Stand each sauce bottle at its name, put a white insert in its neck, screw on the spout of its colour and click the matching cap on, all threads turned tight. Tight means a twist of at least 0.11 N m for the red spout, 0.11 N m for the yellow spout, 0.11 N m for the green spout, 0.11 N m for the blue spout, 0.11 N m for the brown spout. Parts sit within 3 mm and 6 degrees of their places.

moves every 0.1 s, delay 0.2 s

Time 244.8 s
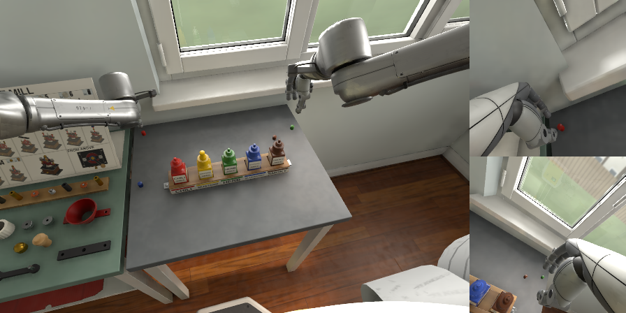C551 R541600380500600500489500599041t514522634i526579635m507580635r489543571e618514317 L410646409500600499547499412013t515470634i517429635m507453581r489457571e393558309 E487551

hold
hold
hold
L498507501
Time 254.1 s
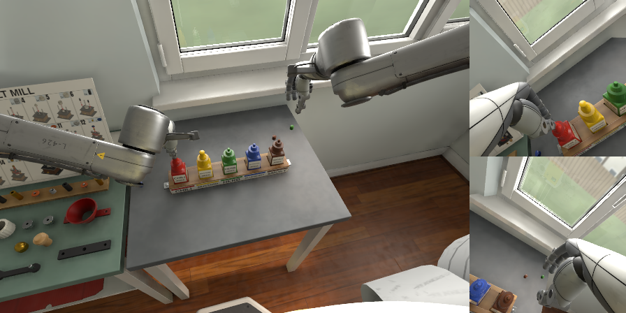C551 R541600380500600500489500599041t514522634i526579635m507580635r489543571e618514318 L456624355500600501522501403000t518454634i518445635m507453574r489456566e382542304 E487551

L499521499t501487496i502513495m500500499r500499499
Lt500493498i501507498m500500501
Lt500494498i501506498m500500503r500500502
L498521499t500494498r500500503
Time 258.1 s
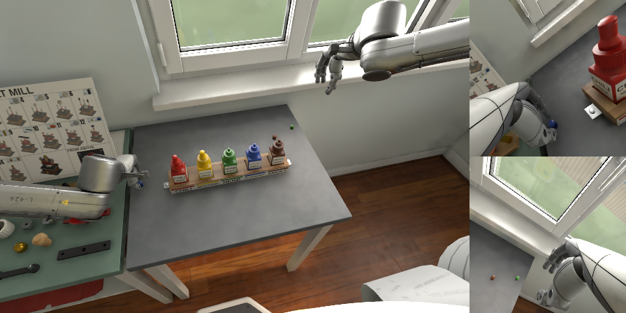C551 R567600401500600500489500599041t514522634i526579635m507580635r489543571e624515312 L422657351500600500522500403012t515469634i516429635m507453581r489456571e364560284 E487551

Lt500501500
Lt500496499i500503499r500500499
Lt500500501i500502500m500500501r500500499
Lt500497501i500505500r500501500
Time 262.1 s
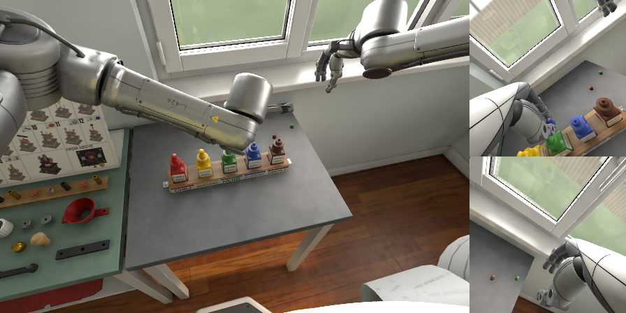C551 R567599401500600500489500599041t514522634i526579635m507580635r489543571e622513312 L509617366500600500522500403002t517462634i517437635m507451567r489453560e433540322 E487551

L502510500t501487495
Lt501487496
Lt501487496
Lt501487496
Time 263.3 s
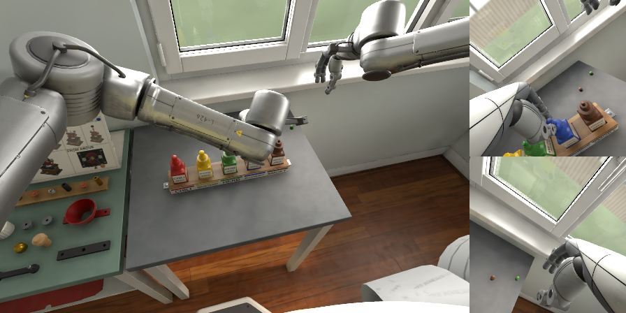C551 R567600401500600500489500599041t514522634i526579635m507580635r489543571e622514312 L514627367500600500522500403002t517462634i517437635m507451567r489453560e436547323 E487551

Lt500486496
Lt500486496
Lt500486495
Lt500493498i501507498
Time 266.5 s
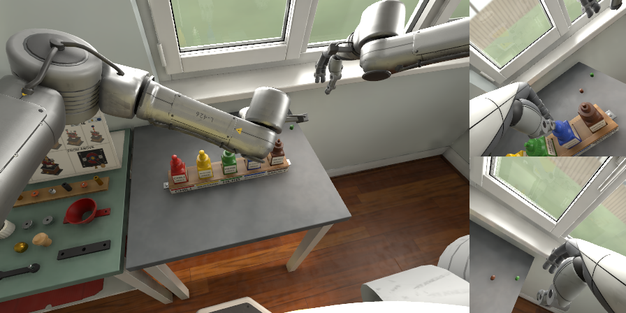C551 R567600402500600500489500599041t514522634i526579635m507580635r489543571e622514313 L514624368500600501522501403000t518454634i518443636m506452576r489456568e436546324 E487551

L499520500t502482493i502518492m500500499r500499499
Lt502481493i502519492r500500499
Lt502480492i498520491m500500499
L498520500t502479492i500521490r500500499
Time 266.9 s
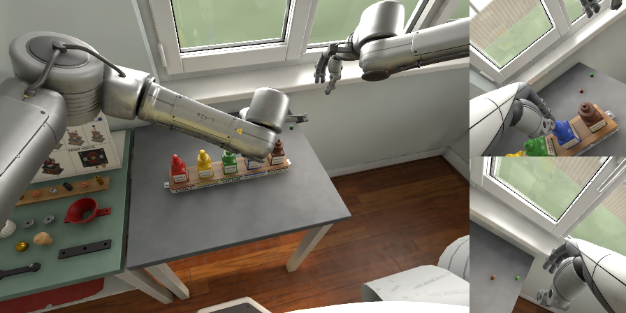C551 R567600402500600500489500599041t514522634i526579635m507580635r489543571e622514314 L514625369500600501522501403000t518453634i524444636m507452574r489455566e437547325 E487551

Lt502477491i504521490m500500499r500500499
Lt502476490i504522489
Rt500498501i500503501m500498500 Lt503475489i505523489m500500499r500500499
Rt498490502i498512502m499485491 Lt503474489i504525488m500500499
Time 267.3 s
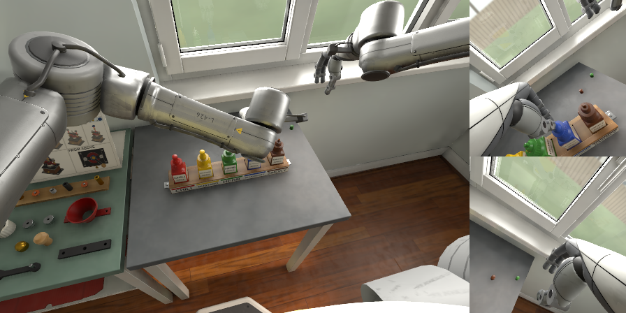C551 R567600403500600500489500599041t514522634i526579635m507580635r489543571e622514314 L514624369501600501522501403000t518454634i518444635m507452573r489455565e436546325 E487551

Rt496479502i495524502m498473474 Lt503473488i505526487
Rt496473499i493527499m500471454 Lt503472487m500500499r500499499
Rt497478497i494520496m502483460 Lt503471486i505528485
Ri495509497m501494477 Lt506471486i506528485m500500499
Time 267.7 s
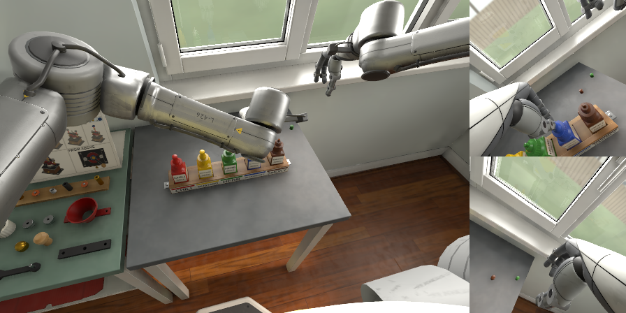C551 R567600403500600500489500599055t511507636i522599638m504557617r489543571e622514314 L514624369501600501522501403000t518454634i518444635m507452572r489455564e436546325 E487551

Rm500500490 Lt506470485i506528484r500500499
Rm500500495 L499521499t506470484m500500499
Rt501503500i500499500 Lt507469484i507530483r500500499
R497508505500499500500t501506501i500495501 L499515499t507467483i507531482m500499499
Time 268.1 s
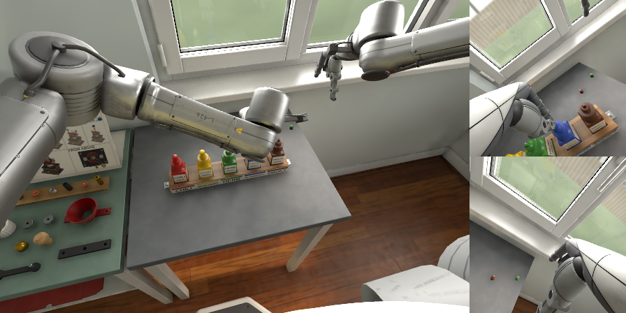C551 R567600403500600500489500599073t509490633i516612634m507547583r489543571e622514314 L514624369501600501522501403000t518455634i518444635m507452571r489454563e436546324 E487551

R494520511500498500500t501509501i500492501 L498508498t507466482i507532481
R490532517500497500500t502510500i500490500 L499501499t507465481i507533480m500500499r500500499
R487538519500496500500t502511500i500490500 L498494498t508464481i508534480m500500499e501493501
R486542519500496500500t502510500i500490500 L488489498t504470485i506528484m500501500r500500501e490490500
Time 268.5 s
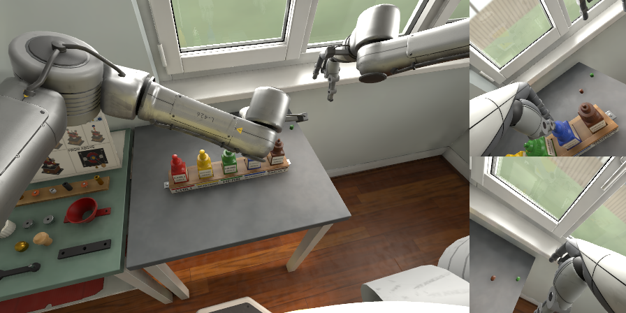C551 R565605405500600500487500599062t510497634i516605636m507547581r489543571e619518318 L514624368500600501522500403000t518455634i518444635m507452570r489454562e436546324 E487551

R486543518501496500500t502510500i500490500 L473486498t500491495i502509495m500499503r500501505e474488499
R487545516501496500500t502510500i500489500 L458486499t498511500i499490500m500500506r500500507e463487496
R489547513501497500500t502511500i500489500 L451485501500501500500t497516501i498485501m500501505r500501506
R492551510501498500500t502510500i500489500 L448485501i498486501m500500503r500501505
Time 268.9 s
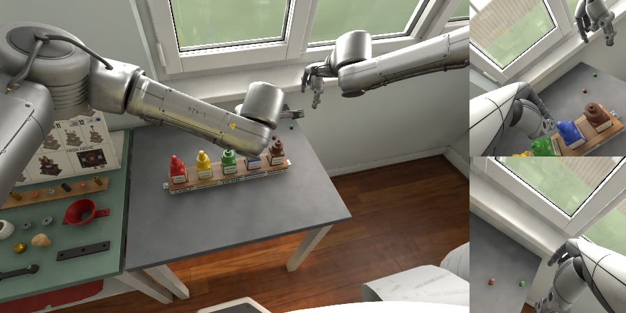C551 R560623412500600499481501598042t512511634i516591635m507547581r489543571e611529327 L507621367500600500522500403000t518455633i518444635m507452571r489455565e427541322 E487551

R495550507t502509500i500489500 L448485502499501500500m500500502
R498545503501499501500t501507500i500489500 L448485501499501500500m500500502r500501502e453487484
R499535500t501507500i500495500 L448485501500501500500m500500502e457484482
R500521499t501507500i500495500 L448484501500501500500m500500502
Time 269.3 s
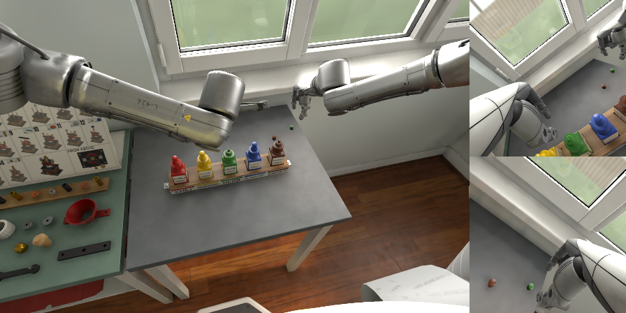C551 R557643416500600499478501598024t514523634i516578635m507547581r489543571e607545332 L486615368500600500521500402013t515470634i517430635m507452576r489456571e407536316 E487551

Rt500502500i500494499m500501499r500500499 L447484501m500500502
Rt500498500i500499500m500501500r500501500 L447485501500501500500
Rt500500501i500499500 L447486501m500501501e463488474
Rt500504499i500497499 L448485501500501500500m500501501
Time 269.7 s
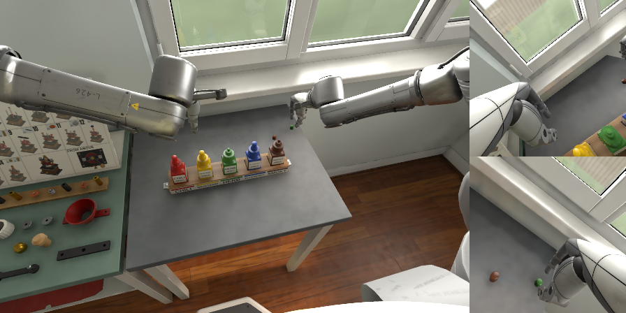C551 R557651417499600500478500597014t515528634i517570635m507547580r489543571e607550333 L465608369501600500520500402014t515470634i516429635m507452579r489457571e389530307 E487551

Rt500501500i499500500 L449484501
Rt500502500r500499500 L453486501499501500500
Rt501507499i501495499m500500499r500500499 L458488501
Rt500501500i500501500m500499500r500499500 L472492500e488494486
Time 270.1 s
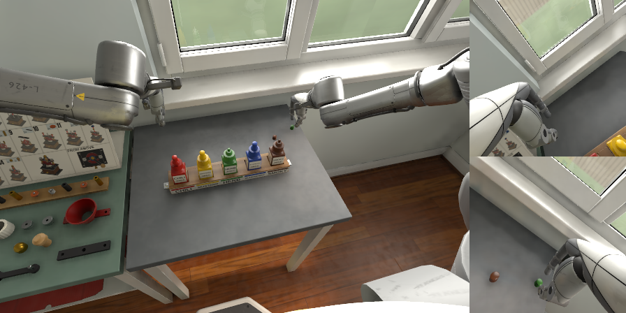C551 R557651417499600500478500597013t515529634i516570635m507547580r489544571e607550333 L445602370501600500518500402013t515470634i516429635m507453580r489457571e375525295 E487551

Ri500501500 L487496499
Rm500500501
R500500499
hold
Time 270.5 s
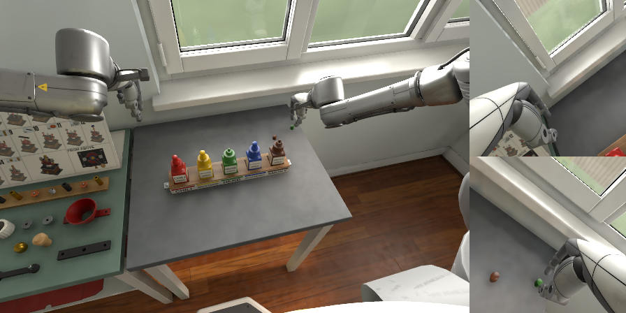C551 R558651417499600500478500598011t515531634i517570635m507547580r489543571e607550333 L435599371501600500518499402013t515470634i516429635m507453580r489457571e372523291 E487551

hold
R498506501
R498514503500500499500
R499517503e488513506
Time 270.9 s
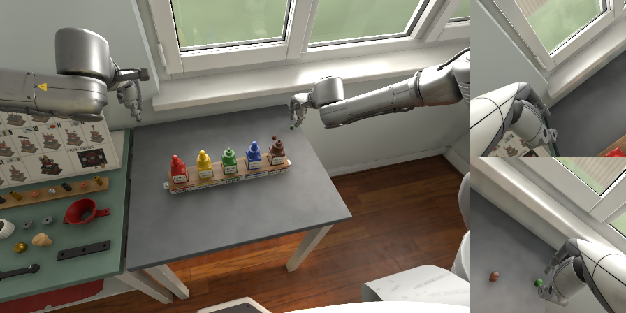C551 R557651417499600500478500598013t515530634i517571635m507547581r489543571e607551333 L435600371501600500518499402013t515470634i516429635m507453580r489457571e372523291 E487551

R499513501t500501500e492511503
R500509499501500500500e495510502
R500505498t500505499i500496499m500500498r500501499
R500501499t500501500i499500500m500500499r500501500
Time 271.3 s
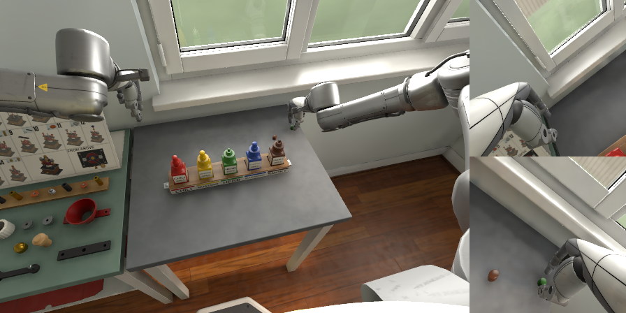C551 R557658418500600499478501597012t515531634i517571635m507547581r489543571e604556334 L435600371501600500518500402013t515470634i516429635m507453580r489457571e372523291 E487551

Rt500499500
Rt500503499i500497499r500500499
Rt500499500i500500501m500500501r500499500
Rt500503501i500497501
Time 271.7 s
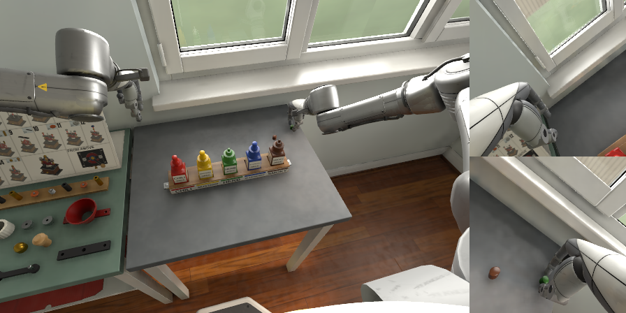C551 R557658418500600500478500597010t516532634i516569635m507547580r489544571e604556334 L435600371501600500518500402013t515470634i516429635m507453580r489457571e372523291 E487551

Ri500498501r500500501
Rt501503501i501494500
Rt501505500i501494500
Rt501506500i501494500
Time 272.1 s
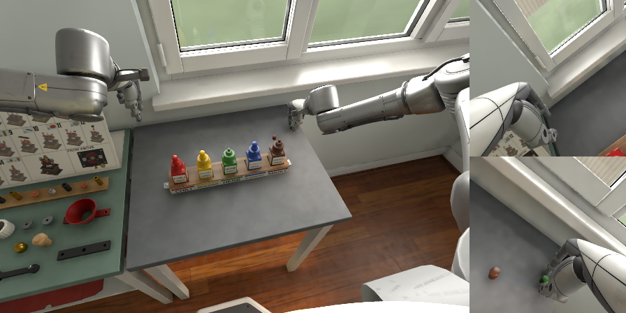C551 R557658418500600500478500597006t516535635i517566636m507547580r489543571e604556334 L435600371501600500518500402013t515470634i516429635m507453580r489457571e372523291 E487551

Rt500503499i500497499
Rt501508497i501492497m500500498r500500498
Rt501513495i502487495m500500496r500500497
Rt501515495i502486495r500500497
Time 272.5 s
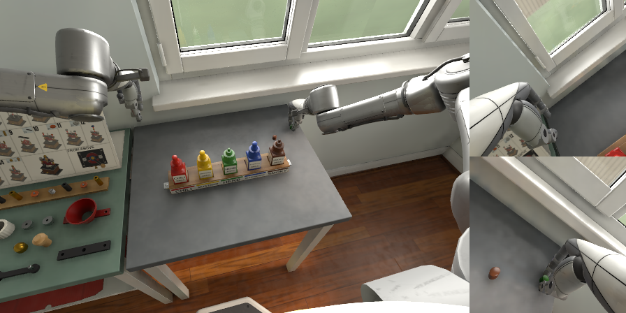C551 R557658418500600500478500597003t516536635i517563636m507547580r489544571e604556334 L435600371501600500518500402013t515470634i516429635m507453580r489457571e372523291 E487551

Rt501515495i502486495m500500497r500500497
Rt501514496m500500497r500500497
Rt501514496m500500497r500500497
Rt501514496m500500497r500500497
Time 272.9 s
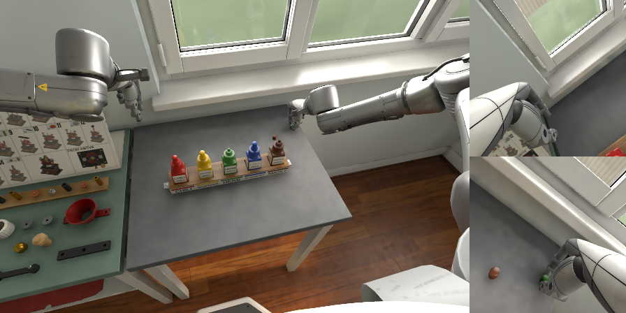C551 R557658418500600500478500597001t516538634i517563635m507547576r489544567e604556334 L435600371501600500518500402013t515470634i516429635m507453580r489457571e372523291 E487551

Rt501514496m500500497r500501497
R499496498t501514495m500500497r500501497
R497484497t501514495m500500497r500501497
R493471493t501514495m500500497
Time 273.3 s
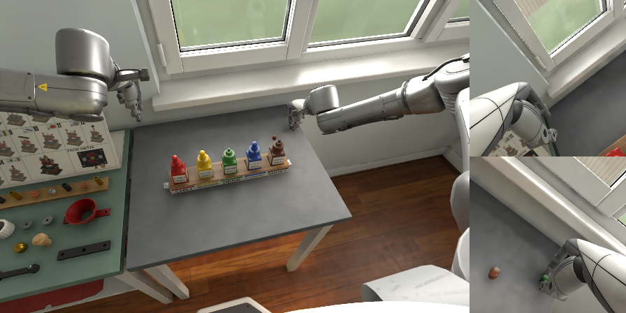C551 R557658418500600500478500597002t516538634i517563635m507548572r489544563e604556334 L435600371501600500518499402013t515470634i516429635m507453580r489457571e372523291 E487551

R482464483t501514496m500500497r500501498
R471465472t501514496m500501498
R463471465t501514496i503485495m500501498r499502499
R458475462t501514496e496484503 Le502501502
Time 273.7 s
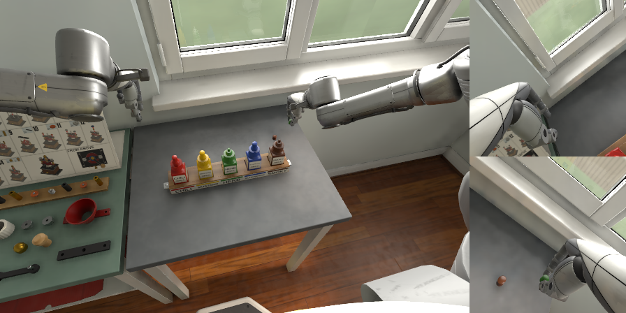C551 R551646412500600501478499598002t516538634i517563635m507548569r489546560e608547332 L435600371501600500518499402013t515470634i516429635m507453580r489457571e372523291 E487551

R457478461t501514495e492485505
R457478461t501515495
R457478461t501515495i501486495
R457479461t501514495
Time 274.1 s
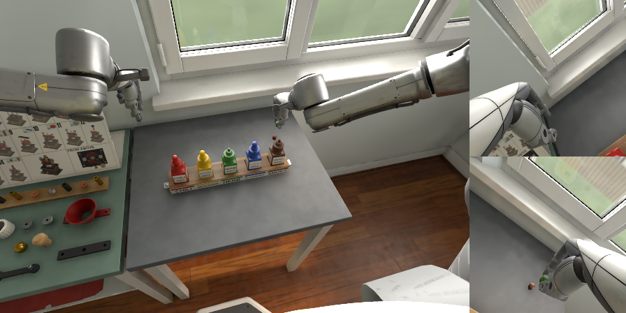C551 R534636397500600501478499598002t516538634i518562636m507549567r488547560e607541333 L435600371501600500518499402013t515470634i516429635m507453580r489457571e372523291 E487551

R457479461t501514495e481492511
R457478461t501514496e478490512
R457478461t501514496e472490514
R458478461t501514496e470490514
